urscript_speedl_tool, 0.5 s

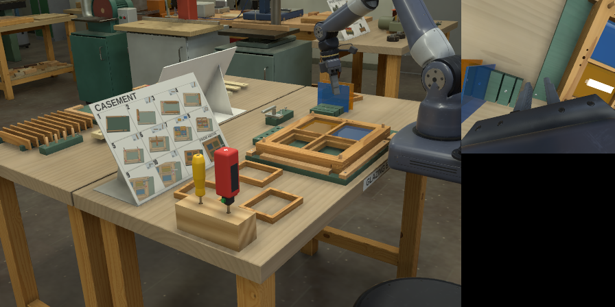R 367 515 1847, 16 98 -13, -1 -13 -99, 26. Base. Camera 642, -2 38 93, 100 4 0

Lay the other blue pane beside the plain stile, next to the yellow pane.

speedl(in_tool([0.031, -0.227, -0.051, 0.10, -0.29, 0.98]), a=5)
rq_move(194)
set_base([0.000, 0.000, 0.000])
